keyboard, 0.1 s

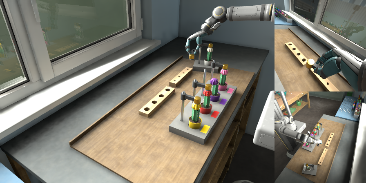R 252 420 1043, -13 92 -37, -95 0 32, 7, tips 13 29 104, 20 48 105, 6 48 105. Base. Camera 615, -3 52 86, 100 5 0

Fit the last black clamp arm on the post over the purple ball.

> d3 r2 s9 q4 x7
